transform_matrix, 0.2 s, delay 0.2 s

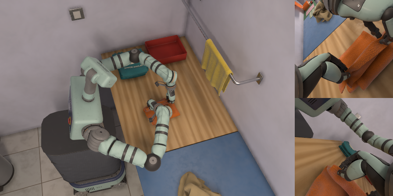R 457 -7 881, -7 31 -95, -24 92 32, 2, tips 14 34 103, 18 48 105, 4 48 105. L 585 25 880, -9 36 -93, -23 90 37, 1, tips 14 -33 103, 16 -48 105, 4 -47 104. Base. Camera 249 -884 2265, 12 56 -82, 98 -22 0
right matrix: -0.969 -0.238 -0.073 0.457 -0.249 0.918 0.309 -0.007 -0.006 0.317 -0.948 0.881; gripper: 0.002; thumb: 0.014 0.034 0.103; index: 0.018 0.048 0.105; middle: 0.004 0.048 0.105
left matrix: -0.969 -0.230 -0.088 0.585 -0.246 0.899 0.362 0.025 -0.004 0.373 -0.928 0.880; gripper: 0.001; thumb: 0.014 -0.033 0.103; index: 0.016 -0.048 0.105; middle: 0.004 -0.047 0.104
base: 0.000 0.000 0.000

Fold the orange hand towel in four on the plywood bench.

right matrix: -0.969 -0.232 -0.089 0.461 -0.248 0.905 0.345 -0.024 0.001 0.356 -0.934 0.871; gripper: 0.000; thumb: 0.015 0.049 0.096; index: 0.017 0.035 0.100; middle: 0.004 0.043 0.103
left matrix: -0.969 -0.225 -0.103 0.589 -0.247 0.877 0.413 0.008 -0.002 0.426 -0.905 0.870; gripper: 0.000; thumb: 0.015 -0.047 0.097; index: 0.016 -0.036 0.100; middle: 0.004 -0.043 0.103
